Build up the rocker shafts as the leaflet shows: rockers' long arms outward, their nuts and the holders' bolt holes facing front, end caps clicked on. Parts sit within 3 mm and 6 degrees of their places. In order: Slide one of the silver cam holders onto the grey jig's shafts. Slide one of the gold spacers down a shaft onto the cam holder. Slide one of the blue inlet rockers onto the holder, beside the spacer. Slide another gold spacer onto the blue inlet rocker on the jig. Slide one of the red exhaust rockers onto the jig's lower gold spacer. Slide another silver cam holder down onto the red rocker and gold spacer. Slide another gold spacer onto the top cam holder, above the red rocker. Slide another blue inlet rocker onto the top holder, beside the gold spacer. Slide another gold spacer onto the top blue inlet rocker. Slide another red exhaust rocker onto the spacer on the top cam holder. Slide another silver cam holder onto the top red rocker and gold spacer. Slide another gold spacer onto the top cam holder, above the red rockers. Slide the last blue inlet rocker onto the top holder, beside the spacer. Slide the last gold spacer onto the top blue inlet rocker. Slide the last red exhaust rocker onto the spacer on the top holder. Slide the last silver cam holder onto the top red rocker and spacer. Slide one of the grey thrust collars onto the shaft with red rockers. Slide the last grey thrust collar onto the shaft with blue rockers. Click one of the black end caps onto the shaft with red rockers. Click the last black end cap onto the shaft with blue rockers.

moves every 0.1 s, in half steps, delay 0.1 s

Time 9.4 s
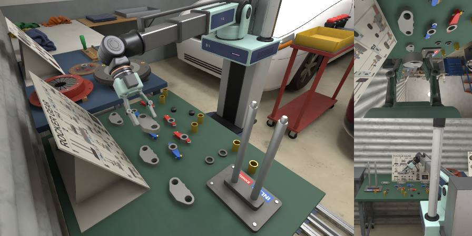C536 R478583374543571444579500561046e469543425

R583410440
R583408440
R583408440498502501500
R584410442
R586412441
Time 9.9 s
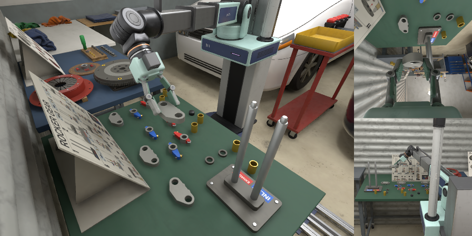C536 R498562360542571444580500560046e485526414

R588414440
R590416441
R595422440499502498500
R599430440
R607440440
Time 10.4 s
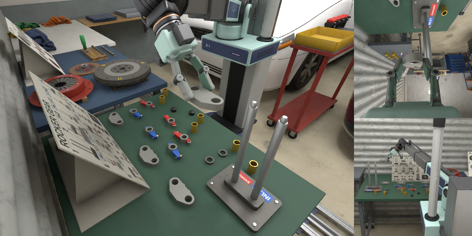C536 R518545347542571443580500559046e502510402

R610454443
R608474451
R599494459
R573510471
R547516482
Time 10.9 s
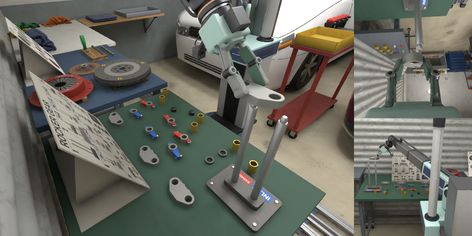C536 R537541338542571443580500559046e521506393

R522512490
hold
hold
hold
hold
R501510502
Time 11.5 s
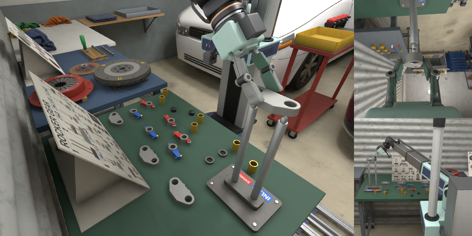C536 R540543336542571443580500559046e524508392

R501522502
R501534502
R500540500
R500542500
R500548500
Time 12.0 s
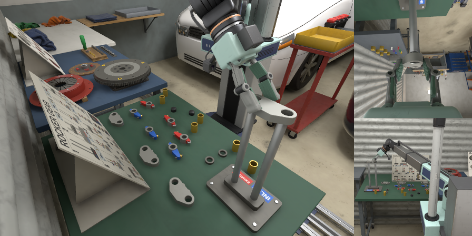C536 R540549336542571443580500559046e524513392

R500566500
R500590500
R500614500
R500628500
R500634500
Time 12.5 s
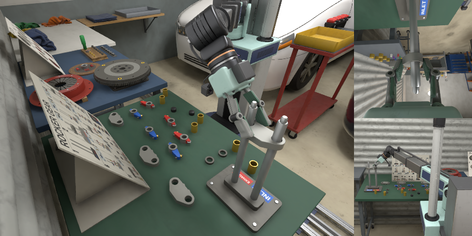C536 R540572336542570443580500559046e524531393

R500638500
R501638502
R501636502
R500626500
R500610500
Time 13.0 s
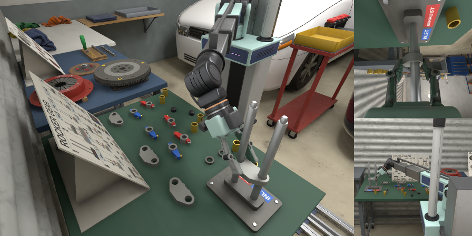C536 R540598336542570443580500559046e524556393

R500584500
R500556500
R501530502
R500514500500500500510
hold
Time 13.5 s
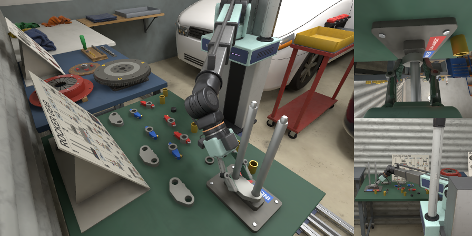C536 R540610336542571443580500559046e524567393

hold
R500500500
hold
hold
R493496508
R486490520
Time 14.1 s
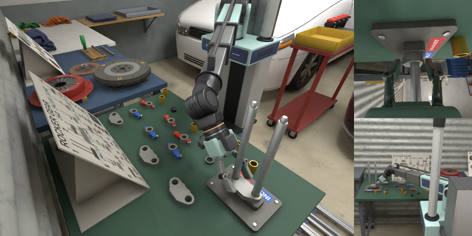C536 R540610337542570443580500559056e524567393

R472478539
R462472554
R459470561
R462474566501502502500
R470482580504504502500
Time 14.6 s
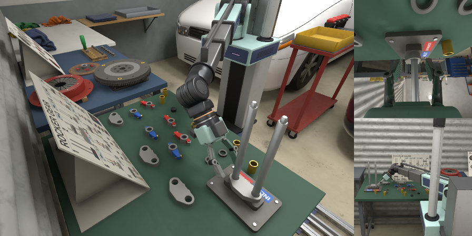C536 R533605347542570443581500559056e518562403

R475488600505508504484
R480494620506512503500
R481498631507514505500
R480502637507514505500
R480504637507514505500
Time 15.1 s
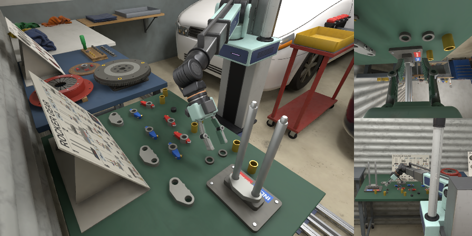C536 R528604372535574443585500552040e518559427

R480504637509516504500
R480502637509516504500
R482500636509514504500
R482500636509514504500
R483502623509512504500
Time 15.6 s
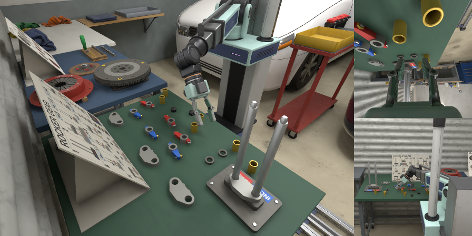C536 R524604401527578444590500543040e521557455

R488506607506512503500
R492512574505508504500
R496518544504504502500
hold
R499510505
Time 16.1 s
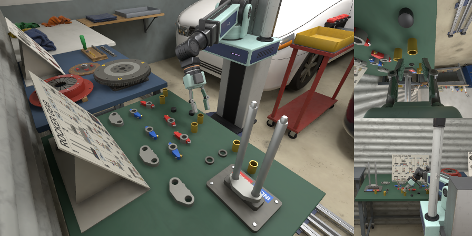C536 R522606417522581445593500538040e522557469

hold
hold
hold
R500506500
R500516500
R500532500
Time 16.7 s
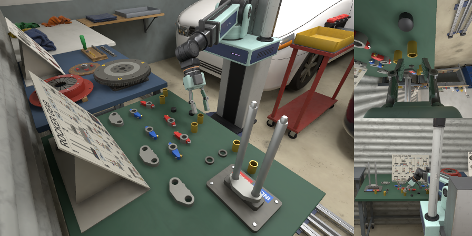C536 R522608417522581446593500538040e522558469

R498544501
R498542501
R498532501
R500518500
R500510500500502500460
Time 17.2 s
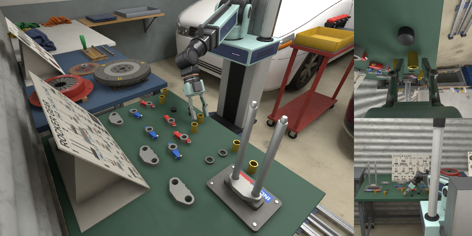C536 R522615417522581445593500538040e522564469

hold
R500498500
hold
hold
hold
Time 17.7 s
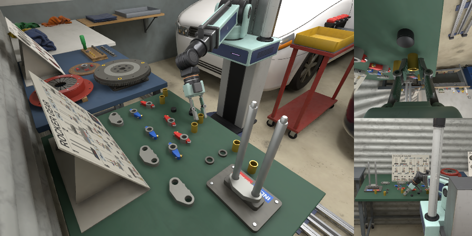C536 R522616417522581445593500537024e522565469

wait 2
R500490500
R501474497
R502448492
R506426478500502500500
R510406457500504500500
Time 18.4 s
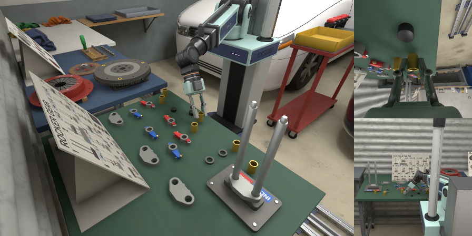C536 R522610416522581445593500537024e523559468

R514398436500506500500
R518398420499508498500
R519400410499508498500
R521404405497508499500
R521406405498510501500
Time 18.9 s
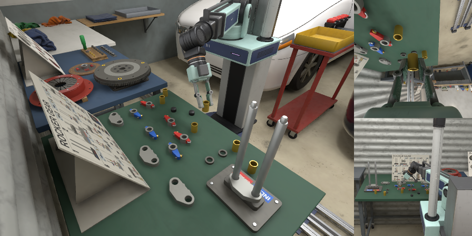C536 R525589402519581445595500532024e526541454

R521406405500510500500
R523406404500510500500
R521406405499510498500
R521408405497510499500
R521406405497510499500
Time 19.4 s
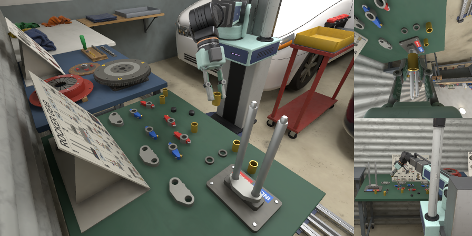C536 R530569381515581444597500525024e531524435

R521406405498510501500
R522404406500510500500
R521406405500510500500
R522410402500510500500
R522420402500510500500
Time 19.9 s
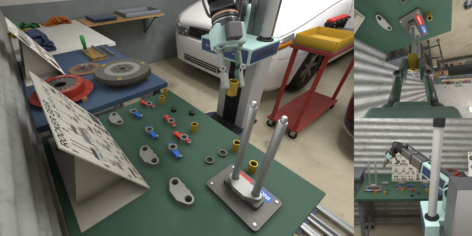C536 R534548361510581443598500518024e536507415

R521442409500508500500
R518466420497508499500
R513490439
R511506459
R504510479
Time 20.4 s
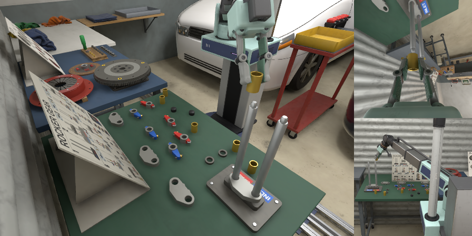C536 R538539343507581442599500512024e540500399

R502506492500500500500
hold
hold
R500510500
R500522500
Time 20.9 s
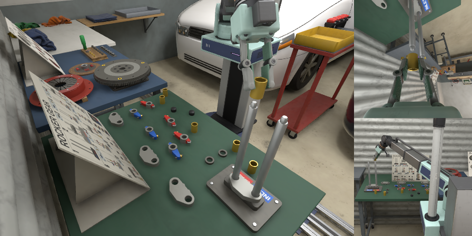C536 R539541341507581442599500512024e540501398

R500534500
R500540500
R500540500
R500544500
R500558500
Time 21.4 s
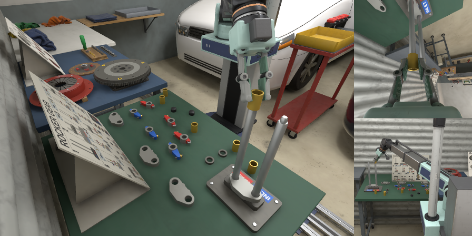C536 R539548341507581442599500512024e540508399

R500580500
R500604500
R500620500
R500630500
R500632500
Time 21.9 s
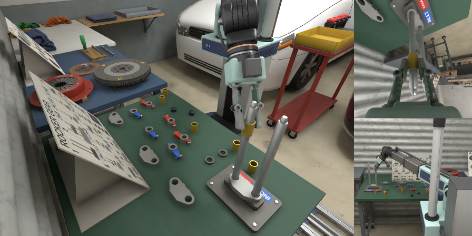C536 R539570341507581441599500512024e540527399

R500632500
R500630500
R500622500
R500606500
R501578502
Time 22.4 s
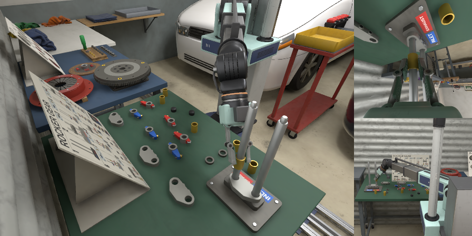C536 R539597341507581441599500512024e540550399

R501552502
R501528502
R500514500500500500510
hold
hold
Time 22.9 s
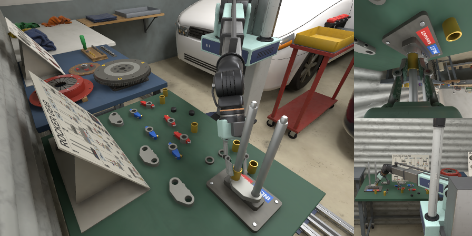C536 R539604342507581441599500512030e540557399

hold
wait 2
R499492510
R497484523
R495472542
R491466556
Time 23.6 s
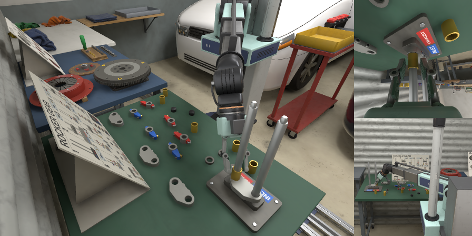C536 R538602345507581441599500512034e540555402

R480468560500508500500
R463474563500516500500
R439484563500528500500
R420492565500538500540
R406500569500544500540
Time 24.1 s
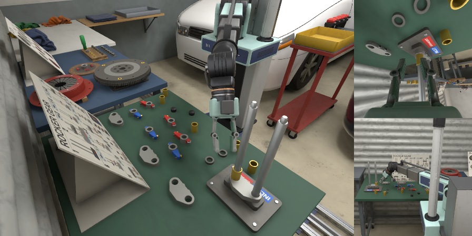C536 R529597358499581441600500498034e536550416

R401506569500548500540
R400510570498548501540
R399512568498550501523
R398514571499550503500
R398516571501550502500
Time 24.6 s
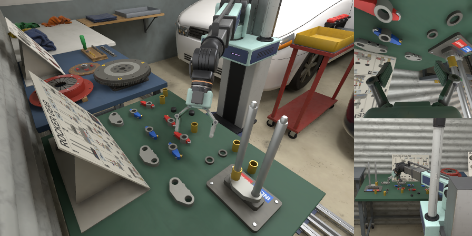C536 R505599375476580445592500460092e528552428

R399520573501548502500
R400522574500548500500
R400526574500548500500
R402526573500548500500
R407530568501546502500
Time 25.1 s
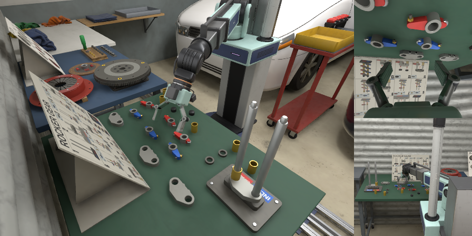C536 R486604389461580455574499433092e519556437

R421534560501540502500
R442534543501530502500
R464530526501518502500
R484520512
R496510505500504500500
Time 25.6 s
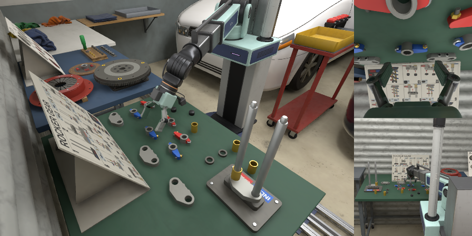C536 R474611398451580465559500419092e513561440

hold
R500500500
hold
R500502500
R500508500
R500518500
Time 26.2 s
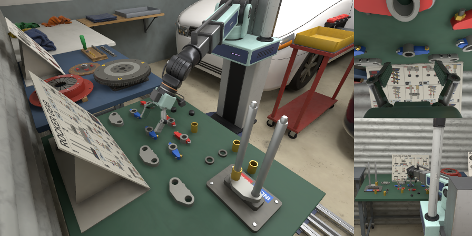C536 R474611398451580465558500419092e513562440

R500532500
R500542500
R500542500
R500534500
R500520500
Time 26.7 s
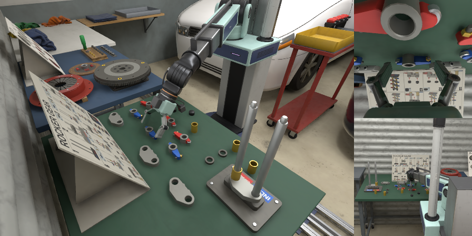C536 R474619398451580465558500419092e513569440

R500508500501500502460
R500502500501500502460
R500500500500500500460
R500500500500500500460
R499500498500500500490
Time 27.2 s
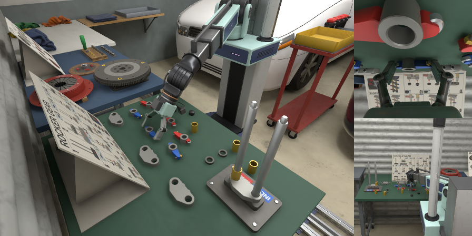C536 R474619398451580465558500419078e513569440

R499500498500500500490
R500500500500500500490
hold
hold
R500500500
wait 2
R500488500
R502474499
R507452492
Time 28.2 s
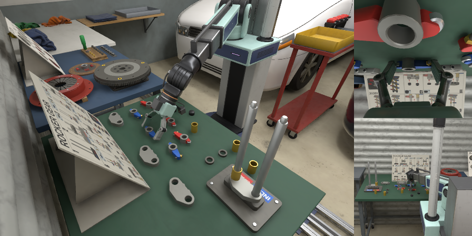C536 R474619398451580465558500419078e513568440

R517432481
R530414464
R544404449
R555400436
R557400427
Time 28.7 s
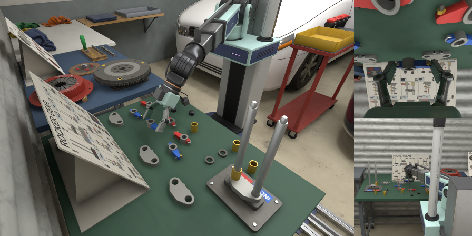C536 R479602391451580465558500419078e519553433

R560402424
R559404422
R559404422
R559406422
R559406422
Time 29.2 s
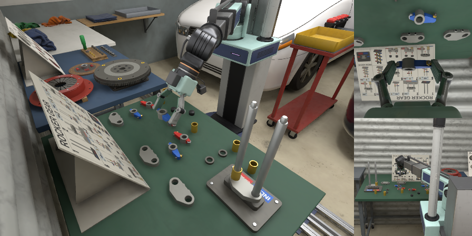C536 R492581375451580465558501419078e529535417

R560408421
R562408420
R565412421
R569414420
R577418421
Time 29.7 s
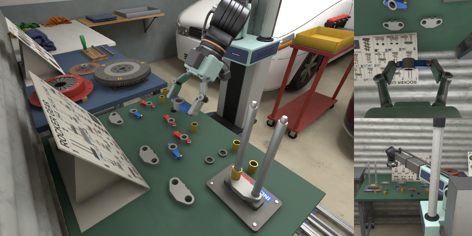C536 R505562358451580465558501419078e540518400

R582424422500498500500
R588430424
R595440424
R600448426
R608458428
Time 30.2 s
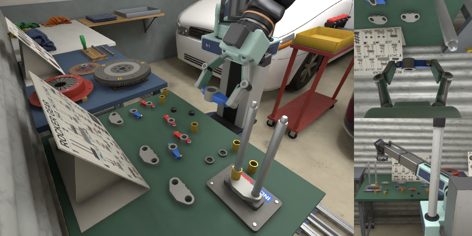C536 R524546342451580465559501419078e557505384

R610470431499498498500
R605488437
R593502446
R569512460500498500500
R545516474
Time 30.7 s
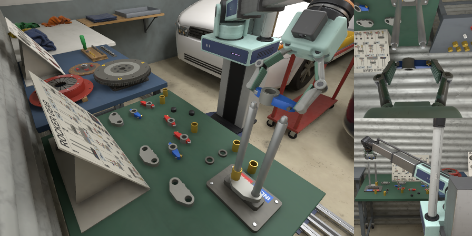C536 R546542328452580464560500420078e575503372

R521512488
hold
hold
R500500500
hold
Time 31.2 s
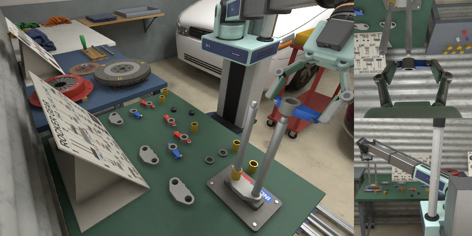C536 R550544325452580464560500420078e577504370

R500502500
R500510500
R500522500
R500532500
R498536501
R498538501
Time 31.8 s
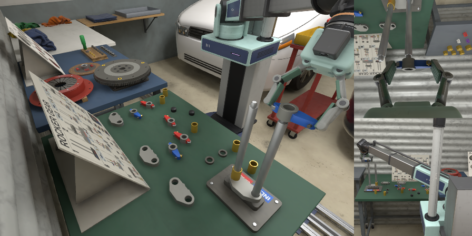C536 R550549325452580464560500420078e577508370

R500544500
R500560500
R500580500
R500604500
R499622498
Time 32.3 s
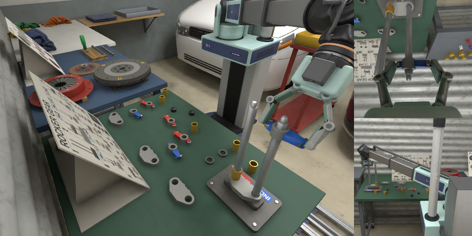C536 R550563326452580464560500420078e577521371

R499630498
R499632498
R499632498
R500630500
R500620500
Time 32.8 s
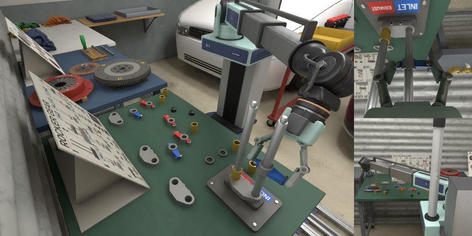C536 R550591326452580464560500420078e577545371

R500606500
R499578498
R499552498
R499528498
R499514498500500500510
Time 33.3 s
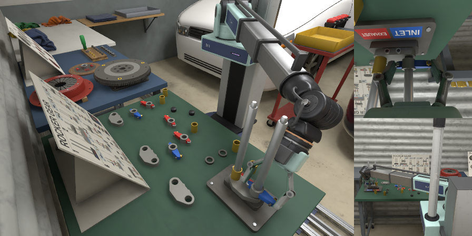C536 R550607326452580464560500420078e577560371

R499504498500500500508
hold
hold
hold
hold
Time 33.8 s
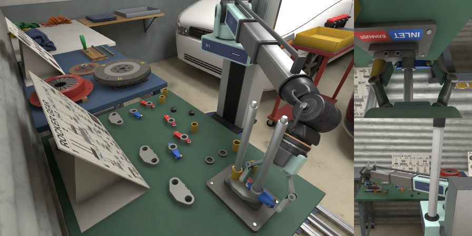C536 R550608325452580464560500420087e577560371

R501500502
hold
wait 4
R507494505
R516488512
R532474523
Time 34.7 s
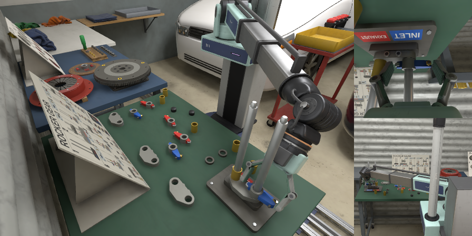C536 R551607327452580464560500420086e578560372

R540466532
R537468543
R527480554500500500460
R515498574501500497460
R507510595501500497460
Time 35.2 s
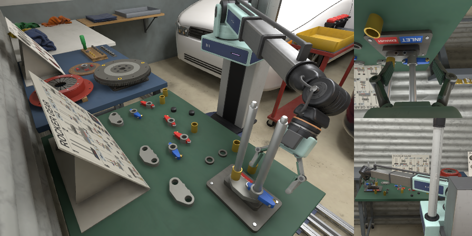C536 R558602336452580464560500420084e584555381

R500516604501500497460
R498518596502500499473
R496518569
R497518543
R498514520
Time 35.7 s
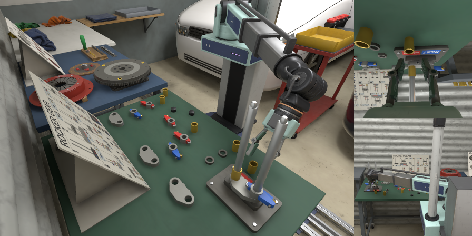C536 R557606354453581464560500420040e583558399

hold
hold
hold
R500508500
R500518500
R502534499
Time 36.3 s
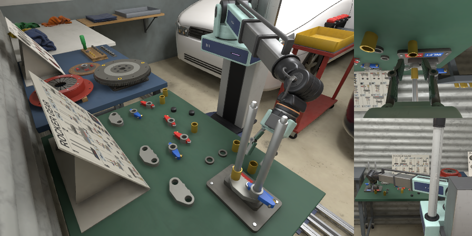C536 R557607355453581465560500420040e583560400

R501544497
R500542500
R500532500
R500520500
R500510500500500500460
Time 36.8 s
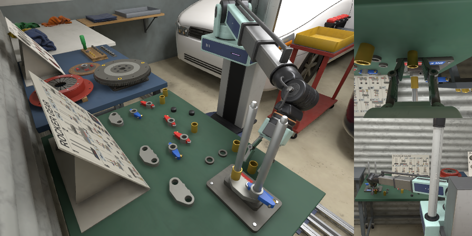C536 R557615355453581465560500420040e583566399

R500502500
R500498500
hold
hold
hold
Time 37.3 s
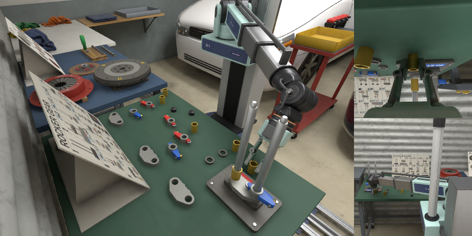C536 R557616354453581465560500420023e583566399

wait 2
R500488500
R500472500
R499444498500498500500
R498420497500494500500
R497396488500488500500
